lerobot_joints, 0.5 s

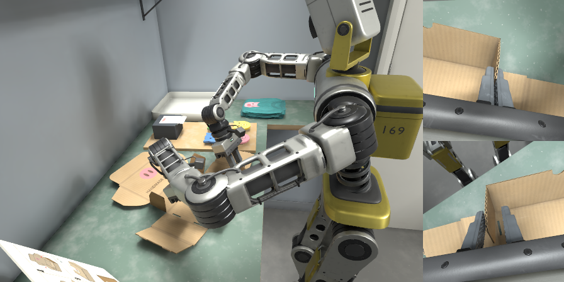R joints 90 17 -109 95 114 -73 83, 328 -9 76, -41 9 -91, 22 98 0, 26. L joints 69 35 -82 83 93 -111 36, 388 209 66, -53 12 -84, 22 97 0, 2. Torso joints 472. Base. Camera 142 763 643, 29 -82 -50, -95 -30 -6
{"right_j1.pos": 89.7, "right_j2.pos": 17.1, "right_j3.pos": -108.6, "right_j4.pos": 95.2, "right_j5.pos": 114.3, "right_j6.pos": -72.8, "right_j7.pos": 82.7, "right_grip.pos": 24, "left_j1.pos": 69.2, "left_j2.pos": 35.5, "left_j3.pos": -81.9, "left_j4.pos": 82.6, "left_j5.pos": 92.7, "left_j6.pos": -111.1, "left_j7.pos": 36.5, "left_grip.pos": 2, "t1.pos": 471.8, "forward.pos": 0.0, "left.pos": 0.0, "turn_left.pos": 0.0}

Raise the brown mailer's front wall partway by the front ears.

{"right_j1.pos": 105.7, "right_j2.pos": 6.4, "right_j3.pos": -113.3, "right_j4.pos": 116.6, "right_j5.pos": 91.2, "right_j6.pos": -69.4, "right_j7.pos": 100.9, "right_grip.pos": 24, "left_j1.pos": 69.0, "left_j2.pos": 35.4, "left_j3.pos": -82.0, "left_j4.pos": 82.2, "left_j5.pos": 92.5, "left_j6.pos": -110.9, "left_j7.pos": 36.0, "left_grip.pos": 0, "t1.pos": 473.0, "forward.pos": -0.1, "left.pos": 0.0, "turn_left.pos": 0.0}
